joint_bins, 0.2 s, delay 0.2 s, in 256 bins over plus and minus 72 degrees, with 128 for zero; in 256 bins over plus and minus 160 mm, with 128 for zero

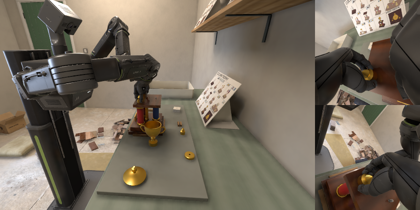R joints 105 34 -99 98 136 -70 -66, 434 -37 196, 0 0 -100, -53 85 0, 21, tips 12 22 105, 20 56 105, 5 56 106, -9 34 55, -18 32 50. L joints 144 10 -130 122 100 -71 134, 434 75 195, 0 -1 -100, -74 -67 0, 22, tips 13 -21 105, 20 -55 106, 6 -56 105, -8 -33 55, -18 -33 50. Torso joints 672. Base. Camera 567 -709 440, -6 93 -37, 100 6 0

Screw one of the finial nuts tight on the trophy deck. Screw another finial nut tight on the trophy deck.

148 128 107 143 102 151 188 13 128 131 127 128 127 127 128 128 128 128 128 127 128 128 127 123 146 129 132 114 143 90 11 128 125 127 128 130 128 129 129 127 128 128 128 129 128 128 128 128 128 128
